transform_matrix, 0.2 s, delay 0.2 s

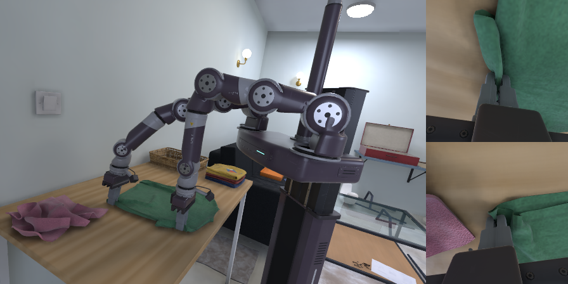R 610 -198 16, 12 0 -99, -56 -83 -7, 3. L 359 -20 17, 0 0 -100, -56 -83 0, 8. Base. Camera 495 627 463, -30 -93 -19, -95 28 14
right matrix: 0.822 -0.556 0.123 0.610 -0.560 -0.828 -0.001 -0.198 0.102 -0.068 -0.992 0.016; gripper: 0.003
left matrix: 0.827 -0.563 0.004 0.359 -0.563 -0.827 -0.004 -0.020 0.005 0.001 -1.000 0.017; gripper: 0.008
base: 0.000 0.000 0.000

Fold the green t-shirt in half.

right matrix: 0.822 -0.557 0.122 0.610 -0.561 -0.828 0.000 -0.198 0.101 -0.069 -0.993 0.015
left matrix: 0.827 -0.562 0.001 0.359 -0.562 -0.827 -0.003 -0.019 0.003 0.002 -1.000 0.015; gripper: 0.005
